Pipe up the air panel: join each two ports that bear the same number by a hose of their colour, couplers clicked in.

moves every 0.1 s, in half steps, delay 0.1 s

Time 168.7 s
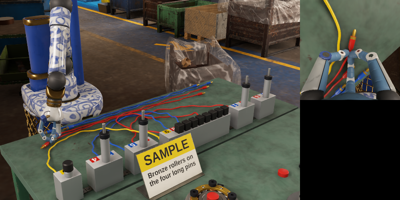C524 R394688574483597480423500564000t500489643i505503640m496505640e405561634

hold
hold
hold
R500502500
R500494500
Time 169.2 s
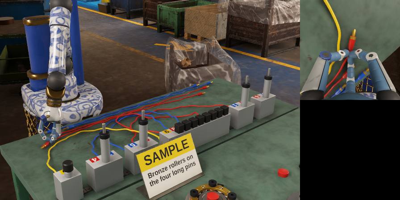C524 R394688574484597480423500564000t500489643i505503640m496505640e405561634

R500480500500500500500
R502462498t500532474i467480463m533478462
R503450495t500528479i471483471m529480470
R509450491t500524484i475485478m524483477
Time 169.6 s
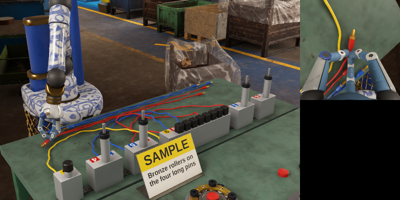C524 R394684574484597480423500564000t500489643i505503640m496505641e404560637

R510458488t500519489i481488485m519486484
R507476491t500515492i485491490m514489489
Rm515489489
Rt500516491
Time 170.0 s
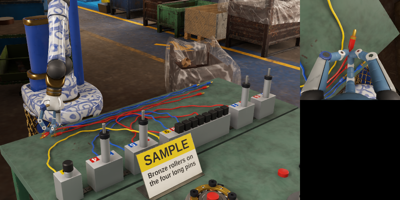C524 R395675572484597480423500564000t500489644i505503641m495505641e401558642

Ri484490489
Rm516488488
Rt500517490
Ri484490488
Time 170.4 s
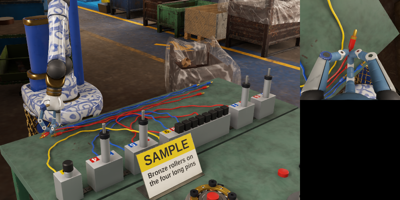C524 R396675572484597480423500564000t500489644i505503641m495505642e401558642

R500502498m517488487
hold
hold
hold
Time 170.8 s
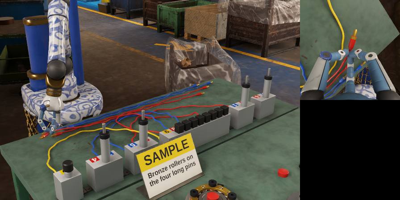C524 R396676572484597480423500564000t500488644i505503641m495505642e401558642

R498526500
R500552500t500518490
R500556500
R500546502t500522486i479488482m521486481
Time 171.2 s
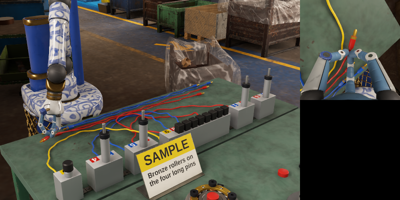C524 R395681572483597480423500564000t500488644i505503641m495505642e404560638

R500526502t500526483i474485477m526483476
Rt500521487i479488483m521486482
Rt500518490i483490488m517488487
R500500500
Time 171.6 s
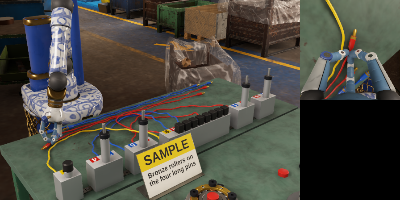C524 R395688572483597480423500564000t500489644i505503642m495505642e406562633

hold
Rt500513492i488492491m513490490
Rt500503498i499499499m501497499
Rt500493501i510505504m490503503
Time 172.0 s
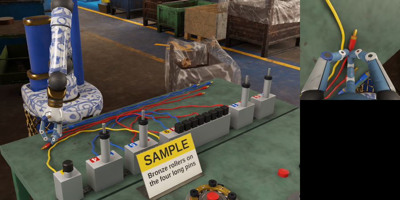C524 R395688572484597480423500564000t500489645i505504642m495505642e406562633

Rt500491502i512507505m487505504
Rt500491502i512507504m486505504
R500500500t500492502i506503502m488505504
Rm489505504
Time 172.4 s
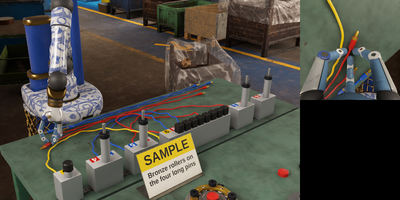C524 R395688572484597480423500564017t500482646i515509646m488507644e406562634

Rt500496501m489505504
Rt500498501i499500500m489505505
R500502500t500503499i495498498m497501502
R500490502t500511496i488493494m507496497
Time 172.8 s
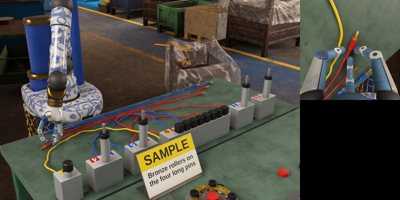C524 R395687572484597480423500564023t500477647i517510647m486509645e406562634

R501476504500498500500t500503499i501500500m497501502
R503464510500486500500i504502502
R507462517500476500500t500496502
R510468525500472500500
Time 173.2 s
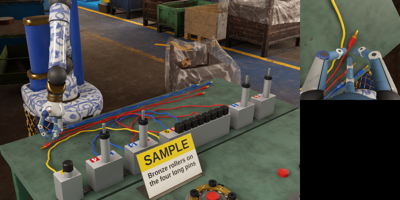C524 R396681574485597479419500558020t500481646i515509646m484509646e404559638

R512476527500472500500
R507486519500482500500
R503496508
hold
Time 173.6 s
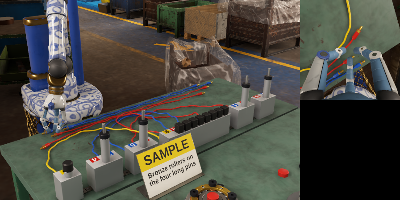C524 R398677578489597476410501544023t500480647i517509647m483509647e398556647

hold
R492510489500506500500
R486522476500512500500
R486536474502514500500
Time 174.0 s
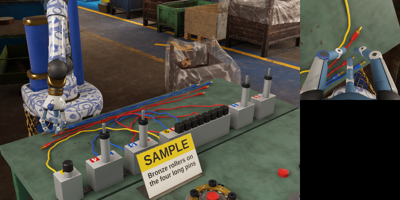C524 R397679577488597477412500547023t500480647i517509647m483509647e399556645

R487542478500514500500
R492538487498510500500
R497528494
R500516500500502500500
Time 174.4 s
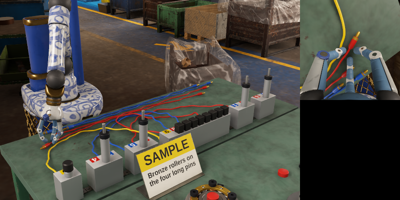C524 R395687573486597478416500555021t500480647i517509647m485509645e404561635

hold
Rm495502503
Rm494502503
Rt500503500i497499500m497501503
Rt500505500i495498500m499499503
R500510500i495497500m500499502
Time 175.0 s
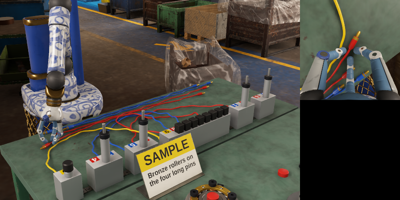C524 R395687573486597478417501555019t500481647i516509647m487508644e404561634

R498512500t500505500i495497500m500499502
R498512500t500504500i495497500m500499502
Rt500504500i495497499m500499502
Rt500504501i495497500m500498502
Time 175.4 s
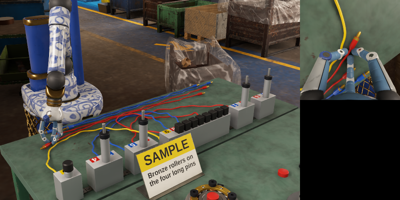C524 R395688572487597478417501555009t500486646i511506647m491507645e404561634

Rt500505500i495497499m501498501
Rt500505500i495497499m502498501
Rt500507499i494496499m502497501
Rt500502499i493496499m503497501
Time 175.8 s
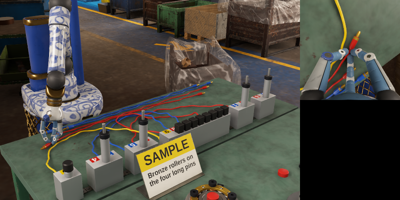C524 R396687572487597477417502555005t500487647i508505648m492506646e404561634

Ri497498498m501498500
Rt500521489i475486481m520487485
R496504501t500537474i460477456m535479462
R496490501t500545460i454473434m542474440
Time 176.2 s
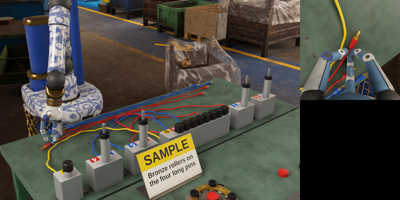C524 R395687572487597477417502555003t500486648i507504648m495504647e404561634

R500468498t500544461e485488520
R503452495t500542464i455473439m539474446
R507452491t500538470i458475449m536476456
R510460486t500534476i462477459m532479465
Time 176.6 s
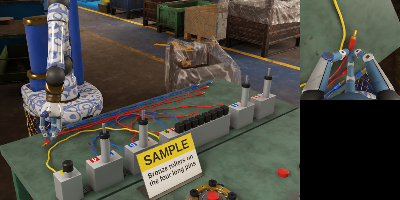C524 R395681572486597478417500555000t500489647i506504648m497505645e401559638

R507476491t500529481i466479468m527481474
Rt500524485i471482475m522484480
hold
hold
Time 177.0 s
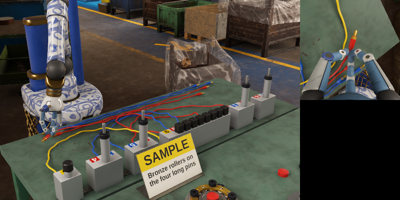C524 R397676570486597479417500555000t500489647i506505648m497505645e400558641

R514488484498486500500
R529478465498472498500
R535476459497466496500
R536478456497464496500
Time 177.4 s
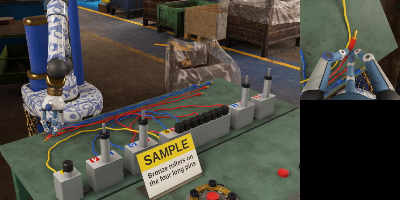C524 R399674568488596477413501549000t500488647i506505648m497505645e400558641

R538482454495464497500t500527483i469481472m525483477
R538488452495466497500
R538492452497466496500
R538494452497466494500
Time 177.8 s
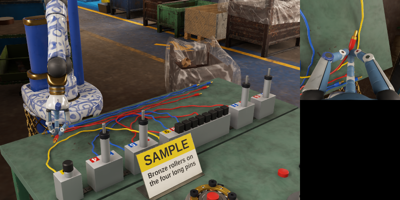C524 R409669556498596472402504521000t500489647i506505648m497505645e400559637

R540498454497464494500
R540500452497464494500t500531479i465478465m529480471
R540502452497466494500t500535475i461476458m533478464
R538504452497466496500t500538470i458475450m536476457
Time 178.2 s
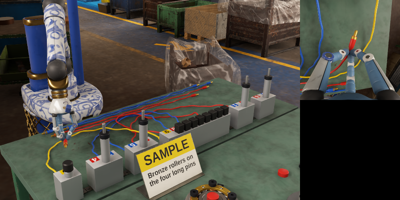C524 R417669547508596472400507497000t500489647i506505648m497505645e399563629

R538508452499466496500t500541466i456473443m538475450
R538512452499466494500t500538470i458475450m536476457
R539516450499468494500t500534475i461476458m532478464
R539522450499474496500t500537471i458475451m536476458
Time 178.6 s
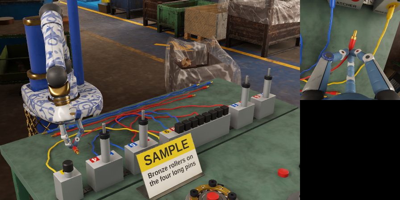C524 R426670536518595475405510471000t500489647i506504648m497505645e397569618

R536530456497484496500t500541466i456473443m538475450
R527532466t500543461i455473435m540474443
R514520482
Rt500540467i457474444m538475452
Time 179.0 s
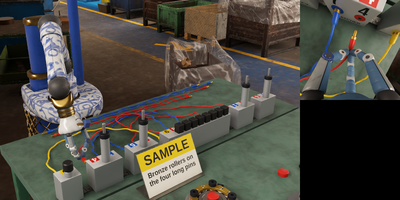C524 R434677525524595478411512456000t500489647i506504648m497505645e399578608

Rt500536473i460476454m534477461
Rt500531479i464478464m529480470
Rt500526484i469481473m524483478
R505498495t500524485i471482475m522484480
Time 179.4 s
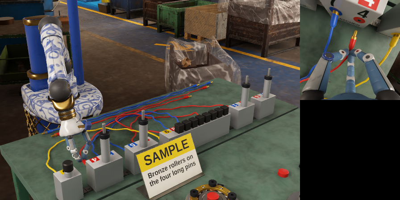C524 R435677525524594478411512456000t500489647i506505648m497505645e399579607

R512498488500502498500
R514500484t500525485
R510498484
R508498487
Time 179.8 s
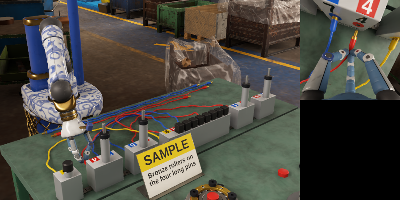C524 R437677523525594477411513457000t500488647i506505648m497505645e400581606

R508500489
R508500489
R508498489
R509500491
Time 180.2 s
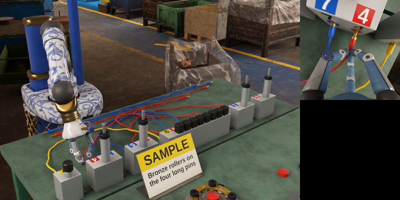C524 R439677520525594477411513457000t500488647i506505648m497505645e401583604

R509500491t500528483i468480471m526482476
R509500491t500532478i464478463m530480469
Rt500535474i460476456m533478463
Rt500539469i458474448m536476455
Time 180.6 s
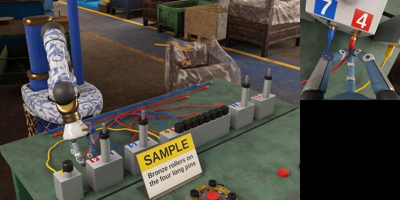C524 R440677518525594477411513457000t500489647i506505648m497505645e402584603

Rt500541464i456473440m539474448
Rt500543461i455472435m540474443
R507498495
R510498488
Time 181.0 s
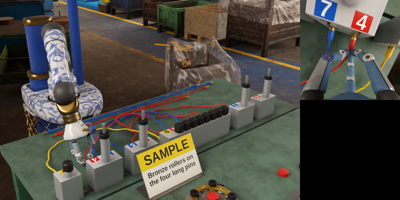C524 R440677518525594478411513457000t500489647i506505648m497505645e402584603

R516500484
R521504479
R523502480
R520498483m539474444
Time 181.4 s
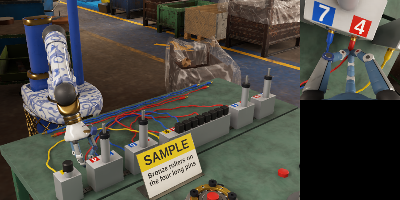C524 R442677516524594478411513457000t500489647i506505647m498505644e404587601

R516498486
R514498486
R509498491
R502500500
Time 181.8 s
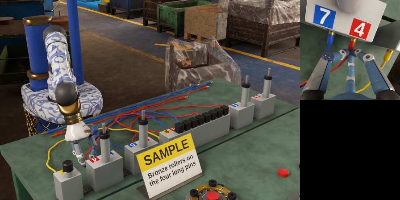C524 R442677516524595478411513457000t500490647i506505647m498505644e404587601

R499500504
R497498505
R497498505
hold
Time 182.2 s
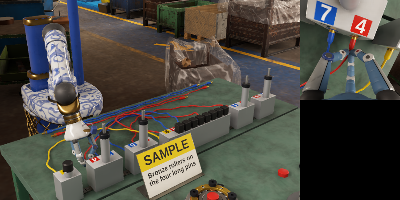C524 R441677517525594477411513457000t500489647i506505648m498505644e403585602

hold
Rt500541463i455473438m538475447
Rt500530478i466479463m528481469
Rt500507494i492494490m503495494
Rt500492500i510504499m486504502
Rt500491500i512505499m484506503
Rt500491501i512507501m482506505
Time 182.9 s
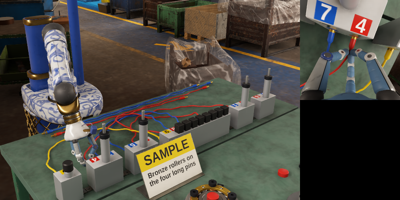C524 R441677517525594477411513457003t500487646i508505646m496505642e403585603

Rt500496501i506504501
Ri501501501m498501501
Rt500501500m502500500
R500498500
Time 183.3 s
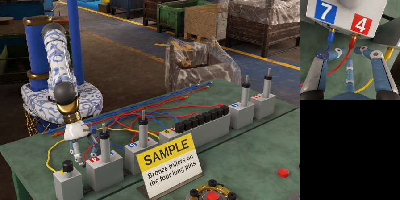C524 R441677518525594477411513457027t500479647i518510646m480511647e403585603

R498490500
R495466505
R488440516500498500500e483470525
R476424532500492502500e473454538
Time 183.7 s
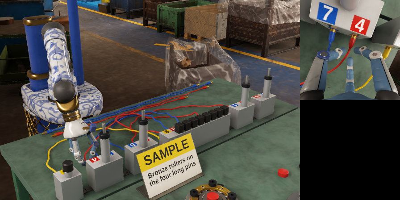C524 R441675518525594477411513457024t500480647i517510647m482510647e402583604

R469422549500486502500
R472438571500478502500
R488460587500474502500
R517482592501474504500
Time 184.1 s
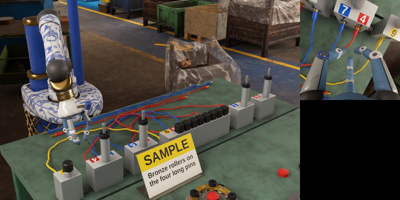C524 R435658529526594479416512448024t500480647i517510647m482510647e396571615

R542498593503474504500
R555506591502472502500
R559508589500472502500
R559510589500472502500
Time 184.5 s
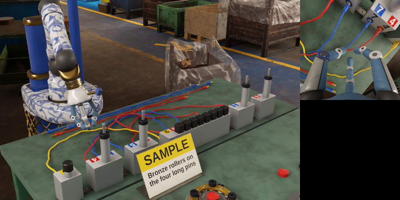C524 R442656549528595484428510432024t500480647i517510647m482510647e396563627

R561510588500474502500
R559508587500474502500
R559510589500472502500
R561510586500472502500
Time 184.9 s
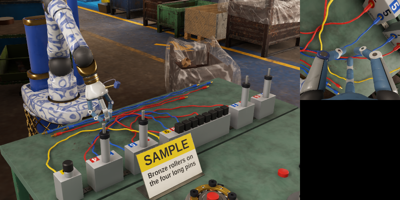C524 R454658566529595488441508420024t500480647i517510647m482510647e398560635

R561508586500474502500
R561508588500474502500
R559510587500474502500
R559510587500474500500
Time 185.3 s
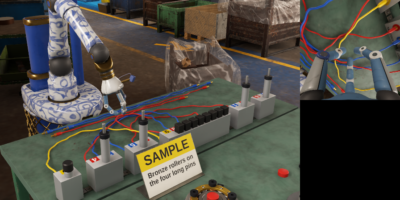C524 R467661586529595494458507409024t500480647i517510647m482510647e402558641

R559508587500474500500
R561508586498472500500
R561510586498472502500e520506499
R559510589500474502500
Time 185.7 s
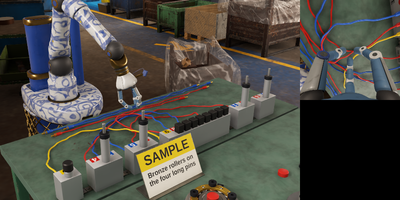C524 R482663608529596499480505402024t500480647i517510647m482510647e406558644

R559508587500474500500
R561508588498474500500
R559510589498474500500
R559510587500474498500
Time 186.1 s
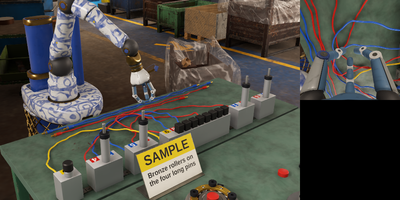C524 R493665625527596503498504400024t500480647i517510647m482510647e413560644

R559510587500474498500
R559508587498474500500
R559508589498472500500
R561510588500474498500
